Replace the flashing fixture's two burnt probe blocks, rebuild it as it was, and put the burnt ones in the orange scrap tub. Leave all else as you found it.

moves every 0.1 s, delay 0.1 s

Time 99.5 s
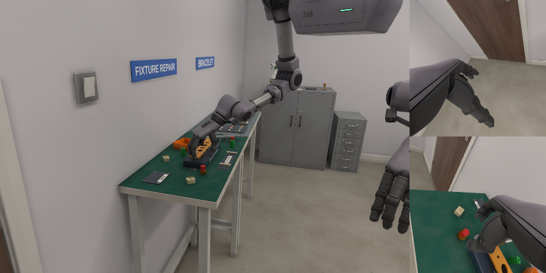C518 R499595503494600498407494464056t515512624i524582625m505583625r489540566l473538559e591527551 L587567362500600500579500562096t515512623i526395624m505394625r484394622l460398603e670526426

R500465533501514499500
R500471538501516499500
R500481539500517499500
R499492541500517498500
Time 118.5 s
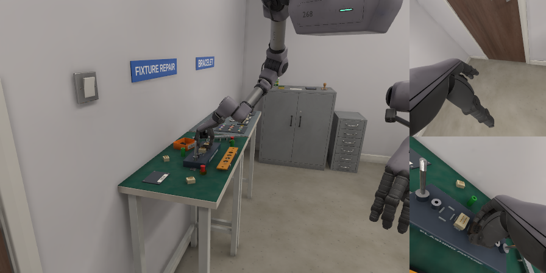C518 R500606553500600500404500529027t515525624i522566625m505567625r489540565l473538559e584514580 L587567362500600500579500562096t515512623i526395624m505394625r484394622l460398603e670526426

R500496500500501500500i499491498r500500497
R499490501500502500500r500500497l500500498
R496484504500508500500t502516496l500500498
R493481508500516500500r500500497l500500498
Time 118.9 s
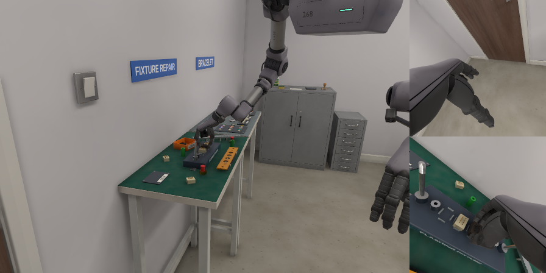C518 R500604553500600500405500531025t515526624i522566625m505566625r489541561l473538556e584513581 L587567362500600500579500562096t515512623i526395624m505394625r484394622l460398603e670526426

R489487511499526501500
R485496515499535501500r500501497l500501498
R483500518499542501500
R480500521499547502500
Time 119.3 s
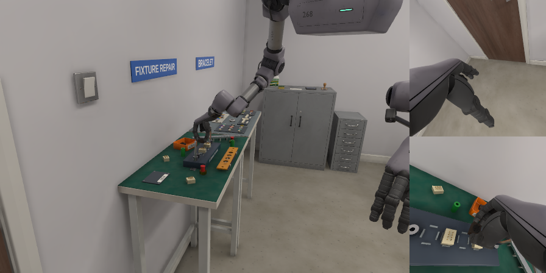C518 R496599558499600498423500563025t515526624i522566625m505566625r488541558l473538554e579514581 L587567362500600500579500562096t515512623i526395624m505394625r484394622l460398603e671526426

R479500522500549502500r500501499l500501498
R479500522500549502500
R480500521500547502500
R481500520501546501500
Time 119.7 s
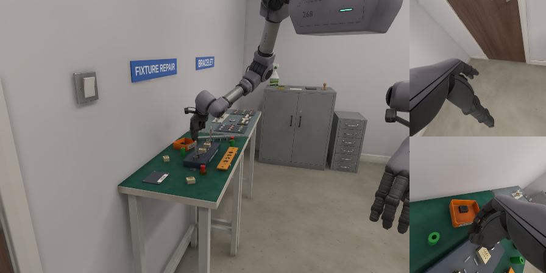C518 R487599568495600499484501599025t515526624i522566625m505566625r488542556l472540552e563520575 L587567362500600500579500562096t515512623i526395624m505394625r484394622l460398603e670526426

R483500517501541501500
R485501514501534501500
R491506511501524500500
R495509506501514500500
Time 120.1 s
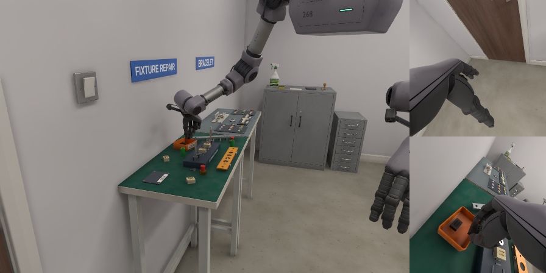C518 R480600576493600503544500590025t515526624i522566625m505566625r488542556l472540551e546520569 L587567362500600500579500562096t515512623i526395624m505394625r484394622l460398603e670526426

R498506502
R499502500
R500500500500500500500
hold
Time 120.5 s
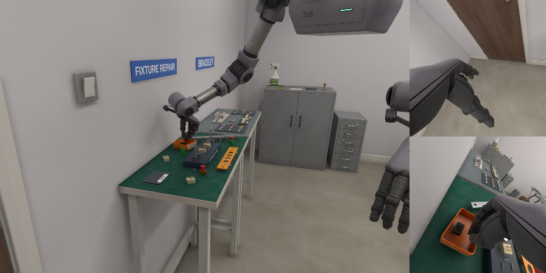C518 R478602577493600505555500584025t515526624i522566625m505566625r488542556l472540551e541521566 L587567362500600500579500562096t515512623i526395624m505394625r484394622l460398603e670526426

hold
hold
R500506501501501501500t503517496r500501499l500501499
R501513501
R502521499
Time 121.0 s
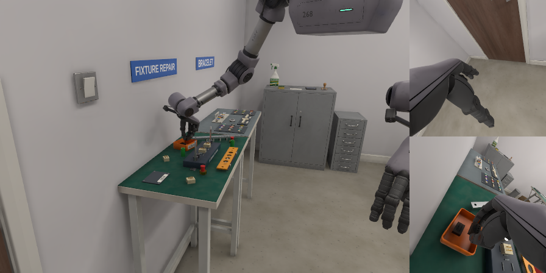C518 R478603578493600505556500583025t515526624i522566625m505566625r488543556l472540551e541521565 L587567362500600500579500562096t515512623i526395624m505394625r484394622l460398603e670526426

R501524500
R500520499
R500511500
R500504500
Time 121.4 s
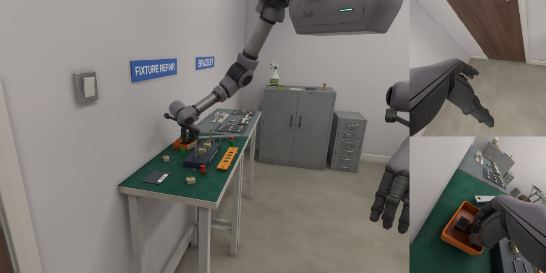C518 R479612577493600505556500583025t516526624i522566626m505566625r488543555l472541551e539524557 L587567362500600500579500562096t515512623i526395624m505394625r484394622l460398603e670526426

hold
hold
Rt501512497i499493498m500495499
Rt500504499i500498499m500498499
Rt500499500i500501500m500501500
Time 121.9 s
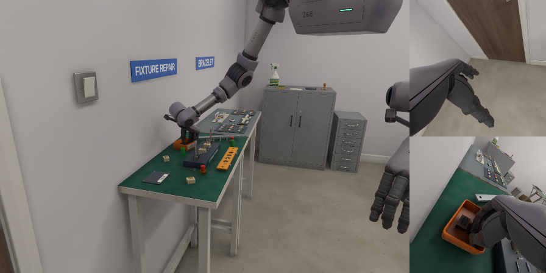C518 R479613577492600506556500583025t516526624i522566626m505566625r488543555l472541551e539525557 L587567362500600500579500562096t515512623i526395624m505394625r484394622l460398603e670526426

hold
Rt500499500i500501500m500501500
Ri500501500m500501500
Rt500498500i500503500m500503500
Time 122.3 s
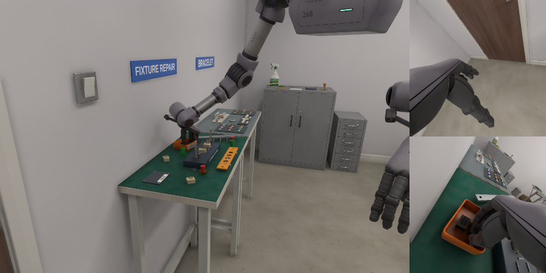C518 R479613577492600506556500583029t516524624i522568626m505568625r488543555l472541551e539525557 L587567362500600500579500562096t515512623i526395624m505394625r484394622l460398603e670526426

Rt500497500i500502500
Rt500498500i500502500r500499501l500499501
Rt499500500r500498505l500499504
Rr500497506l500499504
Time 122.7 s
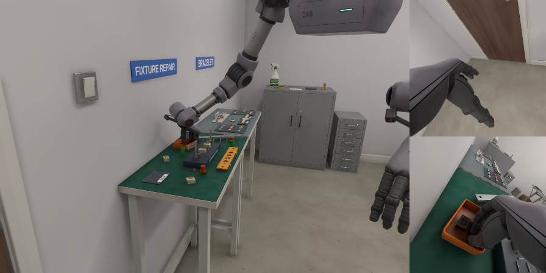C518 R479613577492600506556500583034t516522624i523570626m505570625r488543556l472540551e539525556 L587567362500600500579500562096t515512623i526395624m505394625r484394622l460398603e670526426

Rr500498507l500499504
R500499500r500499505l500499504
R500494501r500500504l500499504
R500487501l500499503
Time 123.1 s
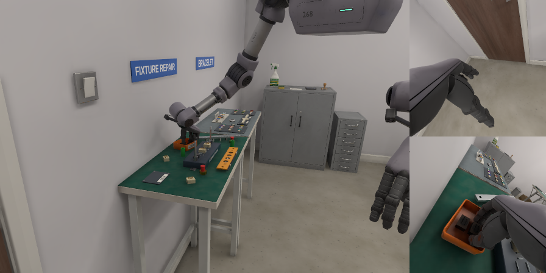C518 R479613577492600506556500583033t515522624i523571626m505571625r489540564l473539557e539525557 L587567362500600500579500562096t515512623i526395624m505394625r484394622l460398603e670526426

R499478500l500499502
R499472498r500500501
R496478493500496499500
R492487486500490499500
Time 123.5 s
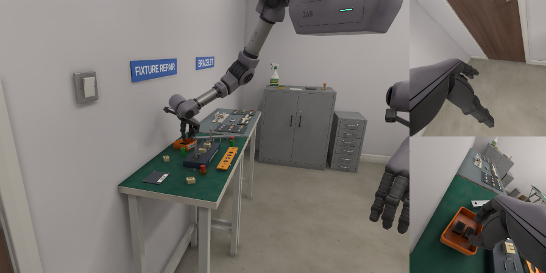C518 R478603577492600506555499583033t515523624i523571626m505571625r489540566l473538559e542522564 L587567362500600500579500562096t515512623i526395624m505394625r484394622l460398603e670526426

R486494475500483499500
R482499467500477499500
R478501460499473498500
R477501457500471498500
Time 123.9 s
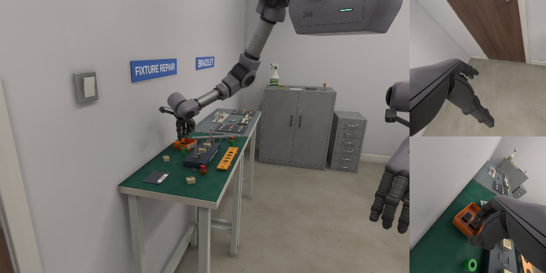C518 R472600565493600503529499596033t515523624i523571626m505571625r489540566l473538559e543525559 L587567362500600500579500562096t515512623i526395624m505394625r484394622l460398603e670526426

R476500457500470498500
R477501458500471499500
R478502462500473499500
R481504466500476499500
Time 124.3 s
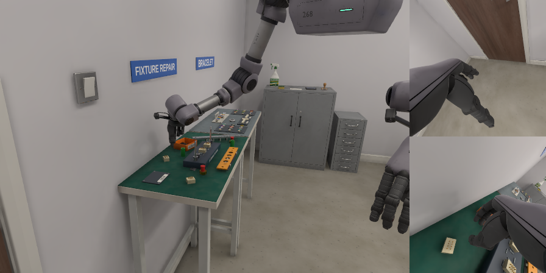C518 R461601546496600501485498599033t515523624i523571626m505571625r489540566l473538559e542529546 L587567362500600500579500562096t515512623i526395624m505394625r484394622l460398603e670526426

R487507476500484500500
R493510486500490500500
R497507494
hold
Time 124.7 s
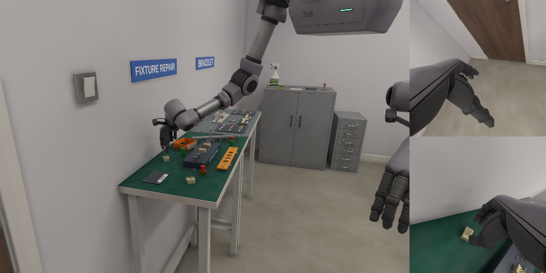C518 R456604537497600501463498593033t515523624i523571626m505571625r489540566l473538559e541530538 L587567362500600500579500562096t515512623i526395624m505394625r484394622l460398603e670526426

hold
hold
hold
hold
R499504500500501498500t500497500i500503500m500504500
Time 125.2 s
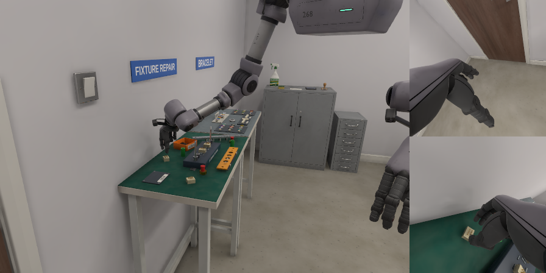C518 R456604537496600500464498593033t515523624i523571626m505571625r489540566l473538559e541530538 L587567362500600500579500562096t515512623i526395624m505394625r484394622l460398603e670526426

R499510501500502497500t500496500i500504500m500505500
R499517500500502497500
R501521500
R501518499
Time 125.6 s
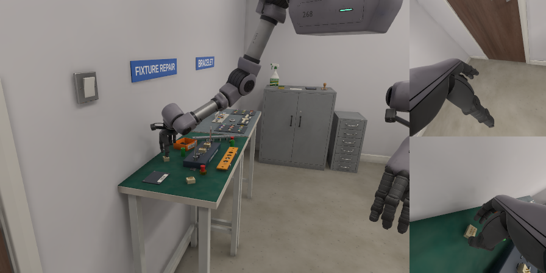C518 R456610537500600500466500594041t515519624i523575626m505575625r489540566l473538559e538529535 L587567362500600500579500562096t515512623i526395624m505394625r484394622l460398603e670526426

R500512500
R499506500
hold
hold
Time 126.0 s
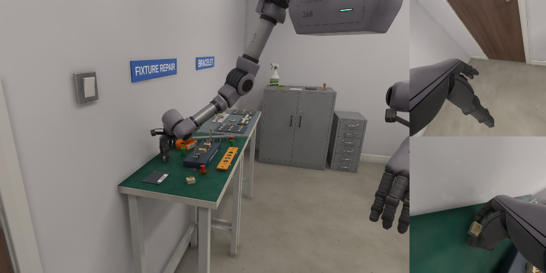C518 R456614537500600500466500594041t515519624i523575626m505575625r489540566l473538559e536529531 L587567362500600500579500562096t515512623i526395624m505394625r484394622l460398603e670526426

Rt500503500i500497500m500499500
Rt500506500i499494500m500495500
Rt500509500i499491500m500492500
Rt500505500i499494500m500490500
Rt500504500i499494499m500495500
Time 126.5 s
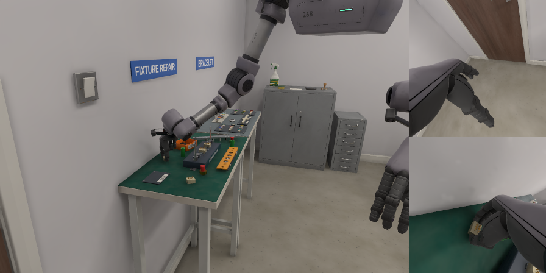C518 R456614537500600500466500594029t515525624i522568626m505569625r489540566l473538559e536529531 L587567362500600500579500562096t515512623i526395624m505394625r484394622l460398603e670526426

Rt501500500i500497499m500501500
Rt501508498i500495499m500499499r500500499l500500499
Rt501515496i499493498m500495498r500500497l500500497
R500499500t502519495i499491498m500492498
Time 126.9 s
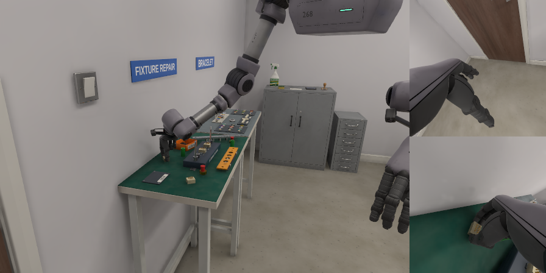C518 R456614537500600500466500594027t515526624i522567626m505568625r489540566l473538559e536529531 L587567362500600500579500562096t515512623i526395624m505394625r484394622l460398603e670526426

R500496500t502516495m500493497r500500497
R502490500500498500500t502517495i499489497m500492497r500500497l500500498
R509480500500493500500t502516496l500500498
R519472500500488500500r500500497l500500498
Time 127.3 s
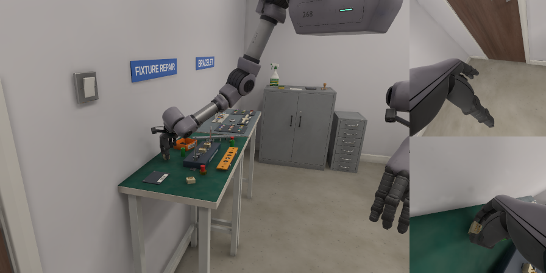C518 R457611537500600500463500593025t515527624i522566626m505567625r489540561l473538556e537529533 L587567362500600500579500562096t515512623i526395624m505394625r484394622l460398603e670526426

R532472500500480500500l500501498
R542476498500472500500r500501497l500501498
R549487498499467500500
R549496497499466500500m500493498r500501498l500501498
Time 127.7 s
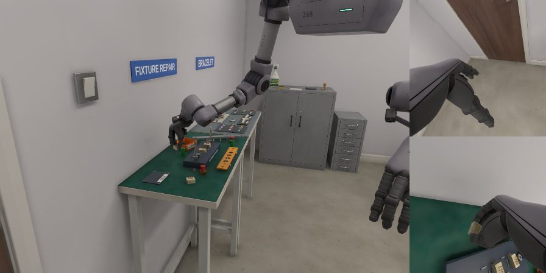C518 R472599536500600501434499575025t515526624i522566626m505567625r488541558l473539553e557531550 L587567362500600500579500562096t515512623i526395624m505394625r484394622l460398603e670526426

R547499498500468500500
R543501498500471500500r500501498
R533505498499477499500
R521510499499485499500
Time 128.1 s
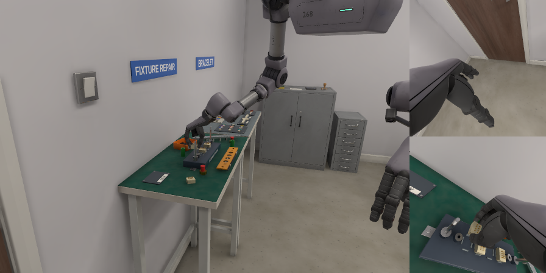C518 R491599536500600501408499538025t515526624i522566626m505567625r488542556l472539551e579525564 L587567362500600500579500562096t515512623i526395624m505394625r484394622l460398603e670526426

R510512499499493500500
R504512500499498500500
R501508500
hold
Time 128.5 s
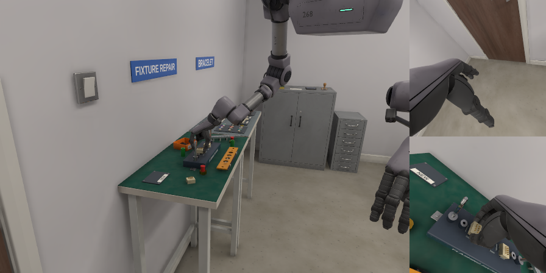C518 R495604535500600500404500529025t515526624i522566626m505567625r488542556l472539551e584523566 L587567362500600500579500562096t515512623i526395624m505394625r484394622l460398603e670526426

hold
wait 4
R498502500500501500500
R498503500500502501500
R498504499
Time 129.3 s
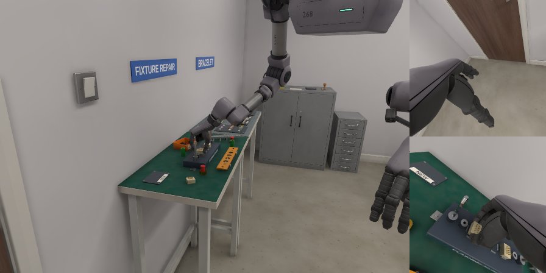C518 R495605535500600500405500530025t515526624i522566626m505567625r488542556l472539551e584524565 L587567362500600500579500562096t515512623i526395624m505394625r484394622l460398603e670526426

R500504499
R500503499
R501502500
hold
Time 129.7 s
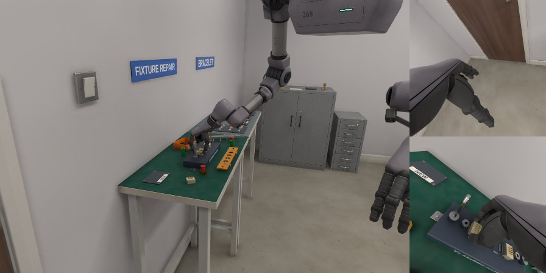C518 R494606535499600500405499531025t515526624i522566625m505567625r488542556l472539551e583524564 L587567362500600500579500562096t515512623i526395624m505394625r484394622l460398603e670526426

R501501501
R501501502
R499501502
hold
R498500500
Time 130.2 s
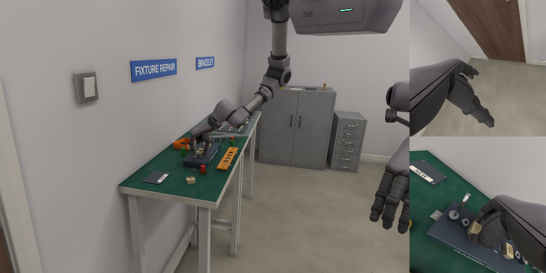C518 R495607535499600500405499531025t515526624i522566625m505566625r488542556l472539551e583524564 L587567362500600500579500562096t515512623i526395624m505394625r484394622l460398603e670526426

R499500499i499491498r500501500l500501499
hold
R500501499
R500501500
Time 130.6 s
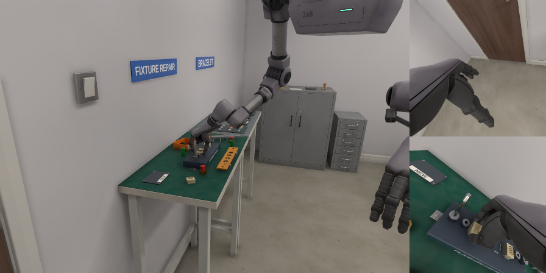C518 R494607535499600500405499531025t515526624i522565626m505566625r488543556l472540551e583524564 L587567362500600500579500562096t515512623i526395624m505394625r484394622l460398603e670526426

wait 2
Rt501514496i500493498m500495498
Rt500505499i500498499m500498499
Rt500499500i500501500m500501500
hold
Rt500499500i500501500m500501500
Ri500501500m500501500
Rt500497500i500503500m500503500
Rt500493500i501508500m500506500r500499503l500499502
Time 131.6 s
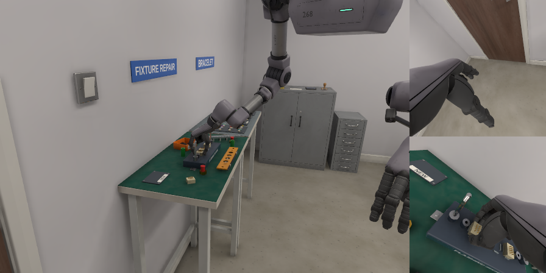C518 R494607535499600500405499531029t514523624i522567626m505568625r488543556l472540550e583525564 L587567362500600500579500562096t515512623i526395624m505394625r484394622l460398603e670526426

Rm500506500r500497506l501498505
Rt501497500r500497507l501498506
Rm500502500r500498506l500498505
Rr500500504l500499504
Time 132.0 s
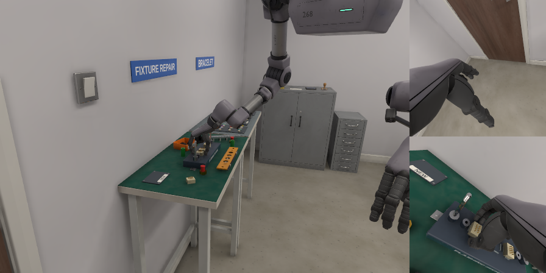C518 R494607535499600500405499531042t515517624i523575626m505574625r489540561l473538555e583525564 L587567362500600500579500562096t515512623i526395624m505394625r484394622l460398603e670526426

Rt500501500r500500503
Rl500500502
R500499500
hold
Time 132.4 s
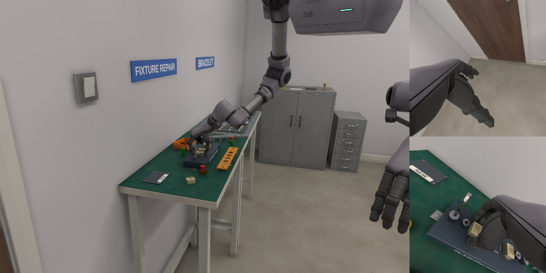C518 R494607535499600500405499531042t515518624i523575626m505575625r489540566l473537559e583525564 L587567362500600500579500562096t515512623i526395624m505394625r484394622l460398603e670526426

R500499500
R500496500
R500491500
R501482500
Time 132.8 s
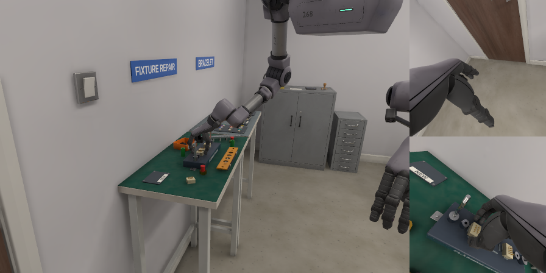C518 R494606535499600500405499531042t515518624i523575626m505575625r489540566l473537559e584524564 L587567362500600500579500562096t515512623i526395624m505394625r484394622l460398603e670526426

R500475499
R499470495500498500500
R498469490500496500500
R497469481499494500500
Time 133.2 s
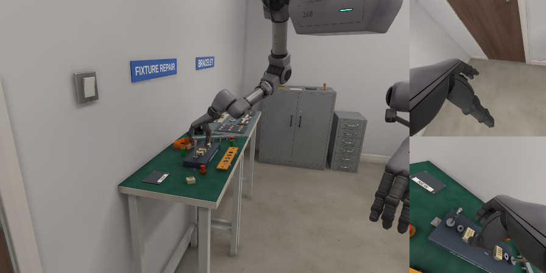C518 R494594533499600500404499529042t515518624i523575626m505575625r489540566l473537559e585522568 L587567362500600500579500562096t515512623i526395624m505394625r484394622l460398603e670526426

R496473474500492499500
R495480466500489499500
R494488461500487500500
R494497458499486500500
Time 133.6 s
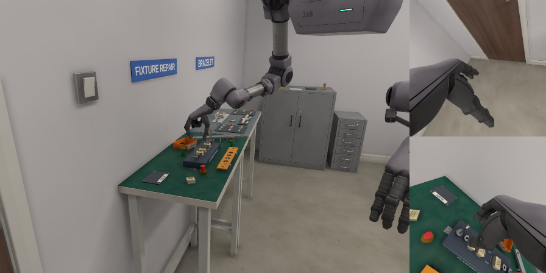C518 R493584521500600499401500515042t515518624i523575626m505575625r489540566l473537559e585524564 L587567362500600500579500562096t515512623i526395624m505394625r484394622l460398603e670526426

R494506458499485500500
R494514459500485500500
R495521459500486500500
R495527459499486500500
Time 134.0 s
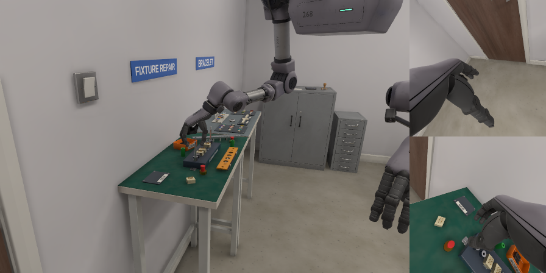C518 R490587503500600499400500494042t515518624i523575626m505575625r489540566l473537559e585530548 L587567362500600500579500562096t515512623i526395624m505394625r484394622l460398603e670526426

R494529461499487500500
R495528468499489500500
R496526473499491500500
R498519482500494500500
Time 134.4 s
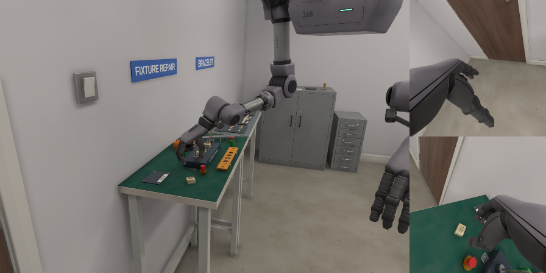C518 R488600487501600499403500475042t515518624i523575626m505575625r489540566l473537559e581533534 L587567362500600500579500562096t515512623i526395624m505394625r484394622l460398603e670526426

R499510490500496500500
R499505496
R500502499
hold
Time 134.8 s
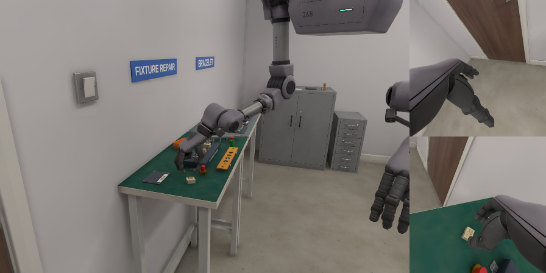C518 R487604483501600499405500470042t515518624i523575626m505575625r489540566l473537559e578534529 L587567362500600500579500562096t515512623i526395624m505394625r484394622l460398603e670526426

hold
hold
R500504501501499500500
R501510501502498500500
R500517501
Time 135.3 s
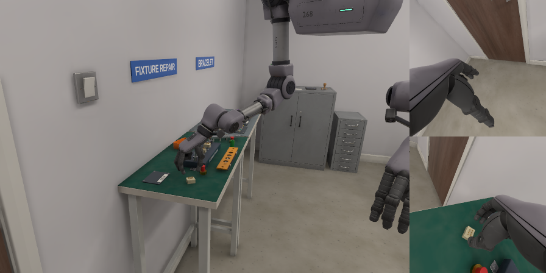C518 R487605483501600500405501469042t515518624i523575626m505575625r489540566l473537559e578534529 L587567362500600500579500562096t515512623i526395624m505394625r484394622l460398603e670526426

R500521500
R500518500
R500512500
R500506500
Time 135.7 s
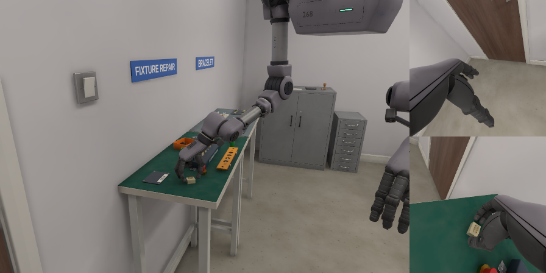C518 R487613483501600500405501469042t515518624i523575626m505575625r489540566l473537559e575534528 L587567362500600500579500562096t515512623i526395624m505394625r484394622l460398603e670526426

hold
R500500500
hold
Rt500502500i500497500m500499500
Rt500505500i499494500m500495500
Rt500508500i499491500m500492500
Rt500510500i499494500m500490500
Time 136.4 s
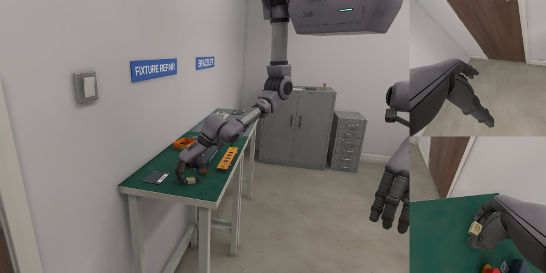C518 R487614483501600500405501469038t515520624i523573626m505573625r489540566l473537559e575534528 L587567362500600500579500562096t515512623i526395624m505394625r484394622l460398603e670526426

Rt500504500i499494500m500495500
Rt500500499i500497500m500500499
Rt501507498i500495498m500498498r500500499l500500499
Rt501515496i499493498m500495498r500500497l500500497
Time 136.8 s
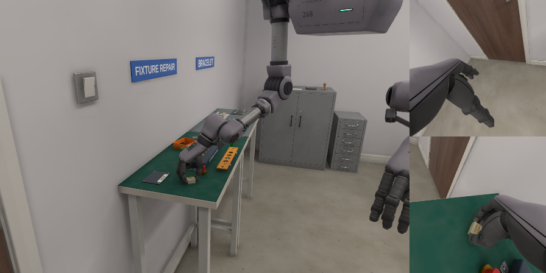C518 R487614483501600500405501469028t515524625i522567626m505567625r489540566l473537559e575534528 L587567362500600500579500562096t515512623i526395624m505394625r484394622l460398603e670526426

Rt502518495i499492497m500493498
R500497500r500500497
R500493500t502516496i499490498m500492498r500500497l500500498
R500486500l500500498
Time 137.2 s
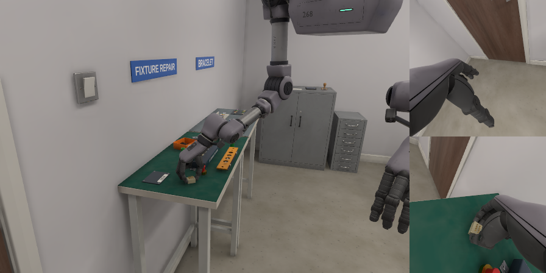C518 R487614483501600500405501469025t515527624i522566625m505567625r489540563l473537557e575534528 L587567362500600500579500562096t515512623i526395624m505394625r484394622l460398603e670526426

R500480501i499490497r500500497l500500498
R501473506500501500500r500501497l500500498
R502469512500503500500
R504468520500505500500r500501498l500501498
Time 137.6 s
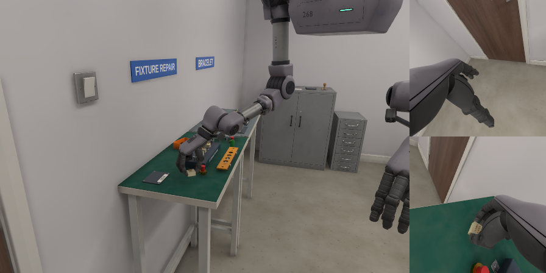C518 R487607484501600500405501469025t515526624i522566626m505566625r489540560l473537555e578534530 L587567362500600500579500562096t515512623i526395624m505394625r484394622l460398603e670526426

R505467527500507500500
R506468534500508500500
R507468538500509500500i499491498r500501499l500501499
R507470540501510500500
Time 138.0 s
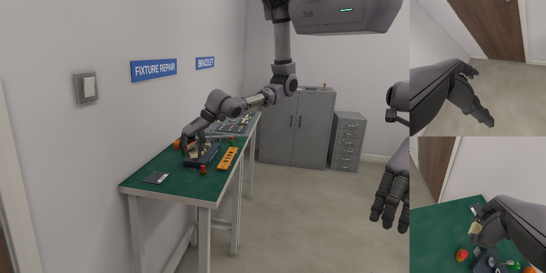C518 R490591496500600500402500479025t515526624i522566625m505566625r488541557l473538552e584532540 L587567362500600500579500562096t515512623i526395624m505394625r484394622l460398603e671526426

R507475540501511500500
R507482541500511500500
R507490541500510500500r500501499l500501499
R508497542500510500500
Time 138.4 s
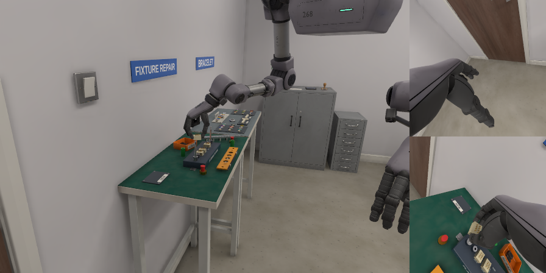C518 R493579513500600500400500494025t515526624i522566626m505566625r488542556l473539552e586526559 L587567362500600500579500562096t515512623i526395624m505394625r484394622l460398603e671526426

R508502541500511500500
R508510541501511500500
R507517540501510500500
R507525540500510500500
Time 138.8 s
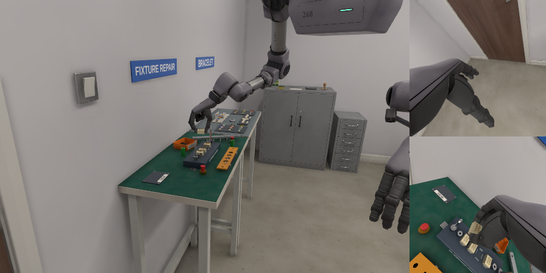C518 R496580531500600500401500511025t515526624i522566626m505566625r488543555l472540551e585516578 L587567362500600500579500562096t515512623i526395624m505394625r484394622l460398603e671526426

R507529539500510500500
R507530532500508500500
R506530526500506500500
R504528517500504500500
